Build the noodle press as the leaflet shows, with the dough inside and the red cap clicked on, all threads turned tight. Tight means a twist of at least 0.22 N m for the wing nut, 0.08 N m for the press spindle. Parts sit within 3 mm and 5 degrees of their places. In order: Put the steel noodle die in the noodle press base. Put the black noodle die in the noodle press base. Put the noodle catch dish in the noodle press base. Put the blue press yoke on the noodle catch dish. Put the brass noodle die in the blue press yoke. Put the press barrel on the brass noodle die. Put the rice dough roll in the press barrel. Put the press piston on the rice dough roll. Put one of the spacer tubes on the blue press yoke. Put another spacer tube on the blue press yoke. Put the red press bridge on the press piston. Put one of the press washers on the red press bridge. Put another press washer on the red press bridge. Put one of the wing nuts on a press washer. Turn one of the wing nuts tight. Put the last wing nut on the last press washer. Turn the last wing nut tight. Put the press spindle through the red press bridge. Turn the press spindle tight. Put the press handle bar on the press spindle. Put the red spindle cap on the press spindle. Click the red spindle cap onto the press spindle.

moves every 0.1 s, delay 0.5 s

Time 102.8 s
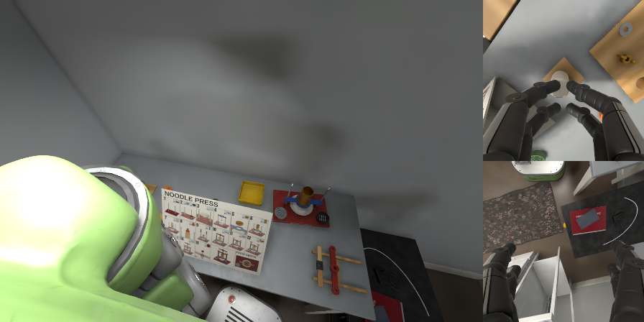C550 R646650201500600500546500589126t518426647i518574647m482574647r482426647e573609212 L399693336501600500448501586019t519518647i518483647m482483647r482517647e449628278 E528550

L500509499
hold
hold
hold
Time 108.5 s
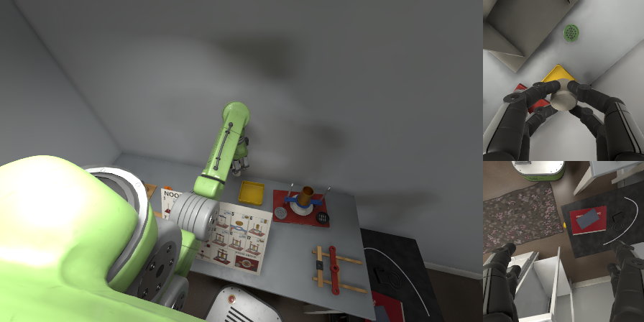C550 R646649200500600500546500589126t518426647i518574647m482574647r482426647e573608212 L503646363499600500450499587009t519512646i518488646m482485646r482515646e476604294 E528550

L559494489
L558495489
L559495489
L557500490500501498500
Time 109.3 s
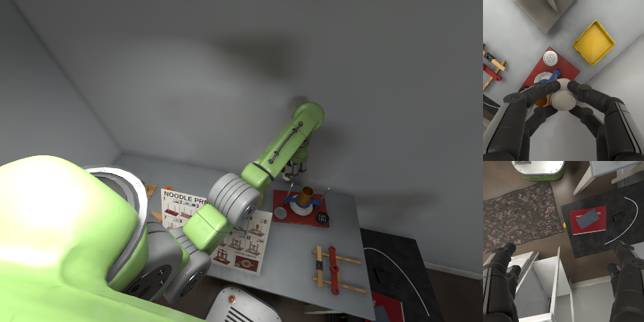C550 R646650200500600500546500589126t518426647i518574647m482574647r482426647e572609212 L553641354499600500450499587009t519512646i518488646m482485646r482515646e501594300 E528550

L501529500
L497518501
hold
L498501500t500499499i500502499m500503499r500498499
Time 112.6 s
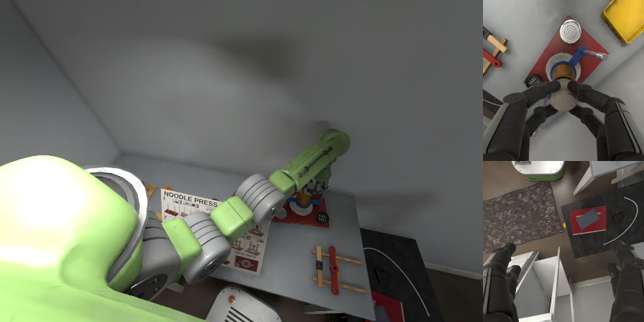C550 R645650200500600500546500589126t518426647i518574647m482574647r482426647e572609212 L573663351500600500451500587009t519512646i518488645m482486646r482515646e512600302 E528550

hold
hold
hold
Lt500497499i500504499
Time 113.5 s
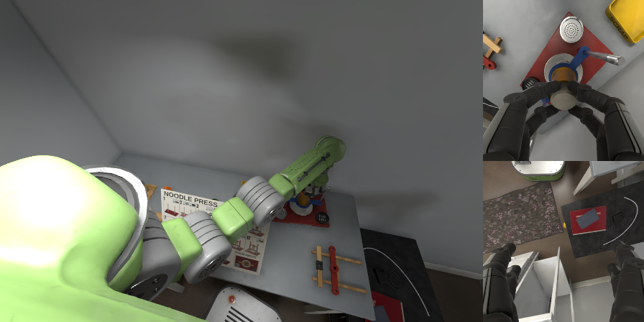C550 R645650200500600500546500589126t518426647i518574647m482574647r482426647e572609212 L573670351500600500451500587007t519512646i518489645m482487645r482515645e512603302 E528550

L492475502t500502500m500497500r500503500
L485470505
L473469510
L462472516500501501500
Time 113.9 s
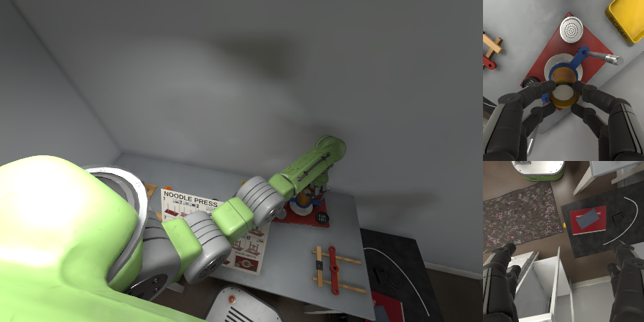C550 R645650200500600500546500589126t518426647i518574647m482574647r482426647e572609212 L573668351500600500451500587031t518524647i518477646m482477646r482523646e512602302 E528550

L455480520
L453487521
L455495520499501500500
L461500518e483507506
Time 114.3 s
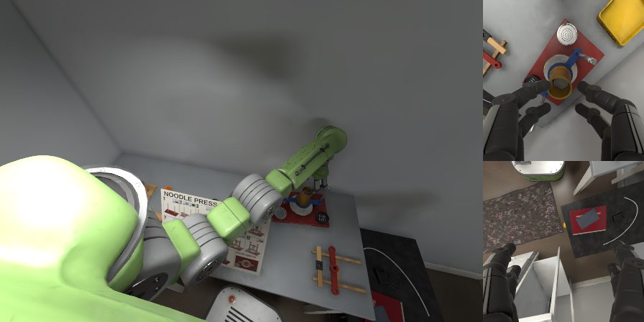C550 R645650200500600500546500589126t518426647i518574647m482574647r482426647e572609212 L567657353501600500451500587036t518526647i518474647m482474646r482526647e508599302 E528550

L469502514500501501500e487507505
Re501500500 L478503510e492506504
L488500505
hold
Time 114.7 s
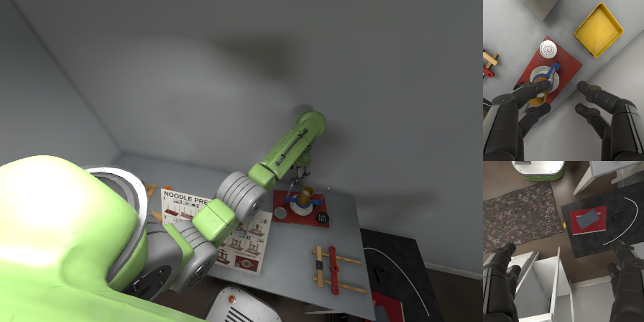C550 R646650200500600500546500589126t518426647i518574647m482574647r482426647e572609212 L549651362501600500452500588036t518526647i518474647m482474646r482526647e499599303 E528550

hold
L499500499
hold
hold
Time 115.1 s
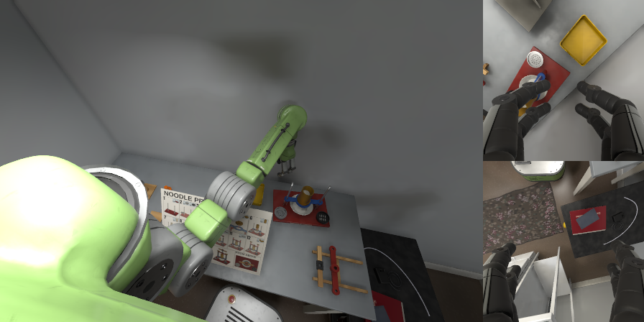C550 R646649200500600500546500589126t518426647i518574647m482574647r482426647e572608212 L540651366500600500453500588036t518526647i518474647m482474646r482526647e495601305 E528550

hold
L499500499
hold
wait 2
B499503502
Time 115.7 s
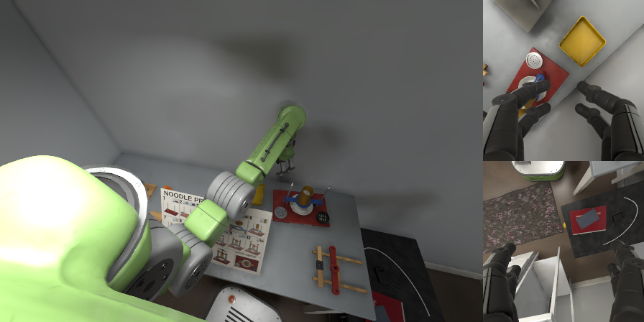C550 R646649200500600500546500589126t518426647i518574647m482574647r482426647e572608212 L540651366500600500453500588036t518526647i518474647m482474646r482526647e495601305 E528550

B496512509
B491526519
B485539529
B481549536
B478555541
B477558543
L501499498 B477558543
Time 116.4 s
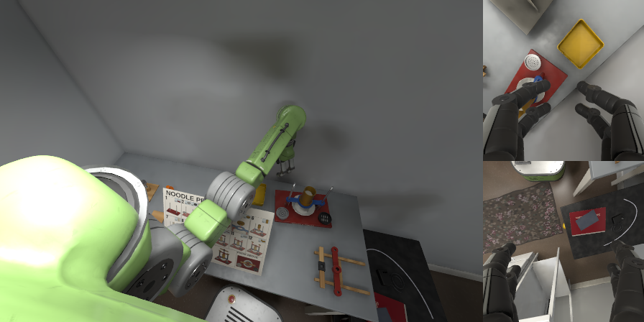C550 R644650201499600500546500589126t518426647i518574647m482574647r482426647e568608213 L538651367499600500453499588036t518526647i518474647m482474646r482526647e491601305 E528550

B479553540
B483545534
B487534526
B492522517
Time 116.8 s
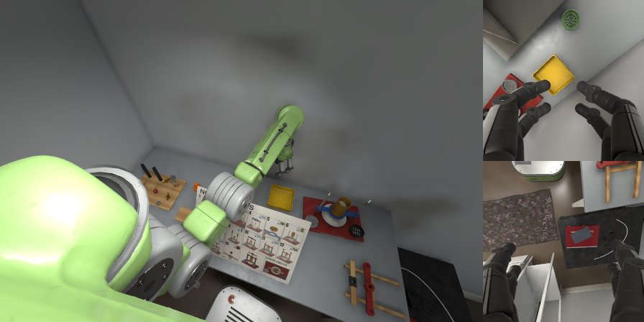C550 R645648200500600500546500589126t518426647i518574647m482574647r482426647e573608211 L539651366500600500453500588036t518526647i518474647m482474646r482526647e495601304 E528550

hold
hold
hold
hold
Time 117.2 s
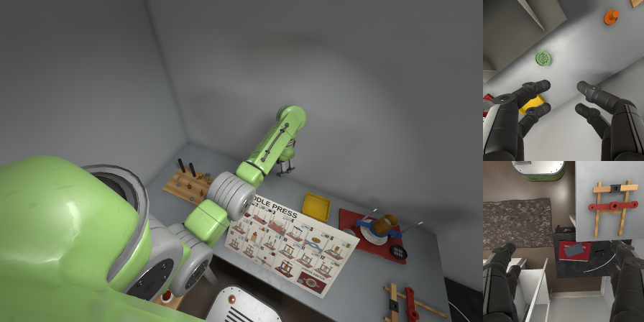C550 R646648200501600500546500589126t518426647i518574647m482574647r482426647e575608211 L541651366500600500453500588036t518526647i518474647m482474646r482526647e497601304 E528550

hold
hold
hold
hold
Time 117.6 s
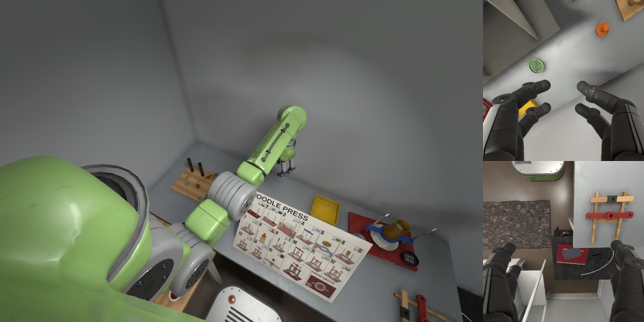C550 R646649200500600500546500589126t518426647i518574647m482574647r482426647e573608212 L540651366500600500453500588036t518526647i518474647m482474646r482526647e495601305 E528550

hold
hold
L500500499t500499500i500501500
L492505502t500498500i500503499m500502500r500498500
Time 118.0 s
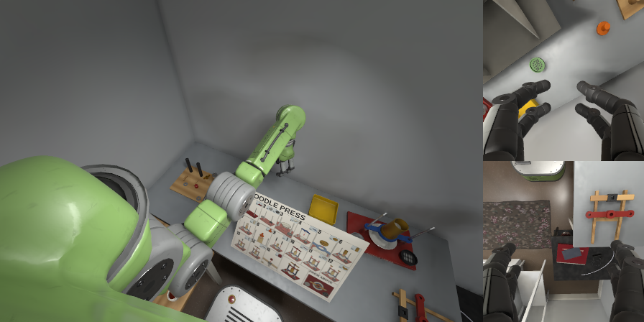C550 R645648200500600500546500589126t518426647i518574647m482574647r482426647e572608212 L540651366500600500453500588036t518526647i518474647m482474646r482526647e495601305 E528550

L483511505t500494498i500509497m500507498r500492498
L473519509500501500500t500499500i500502500m500501500r500499500
L466524512500502500500i500499501m500500501
L461530514500502500500r500503501
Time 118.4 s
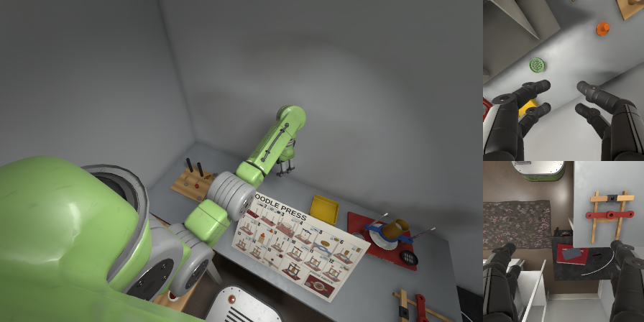C550 R645649200500600500546500589126t518426647i518574647m482574647r482426647e572608212 L540651366499600500453500588036t518526647i518474647m482474646r482526647e494601305 E528550

L458533515501502500500
L456534515501502500500
L456534516501502500500
L456535516500502500500
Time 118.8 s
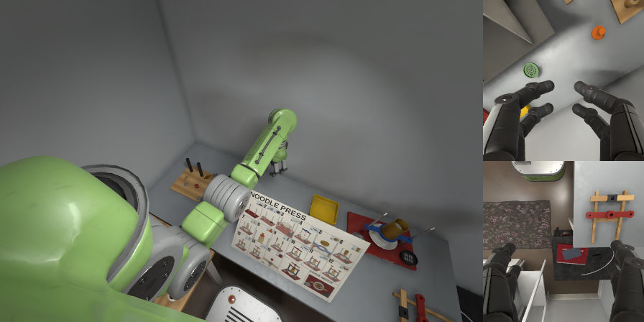C550 R646649200500600500546500589126t518426647i518574647m482574647r482426647e572608212 L531659370499600500454500589029t518523646i518478646m482477646r482523646e490606305 E528550

L459535515
L470534511501501500500
L482533506
L491528502
